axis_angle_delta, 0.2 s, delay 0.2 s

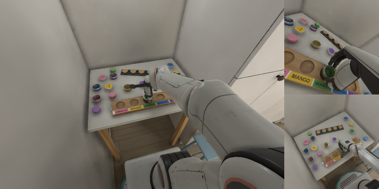R 485 -27 60, 1 0 -100, 98 -17 1, 49, tips 21 33 176, 34 103 178, 9 102 177, -14 60 80, -31 59 73. Camera 16 137 622, 65 -17 -74, -25 -97 0

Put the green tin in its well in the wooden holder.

position: -0.3 0.3 0.0; rotation: 0.29 0.93 -0.21 0.9; gripper: 3.4; thumb: 0.1 0.8 -0.2; index: 0.0 -0.5 -0.1; middle: 0.0 -0.3 -0.1; ring: -0.1 0.2 -0.1; little: 0.0 0.0 0.0
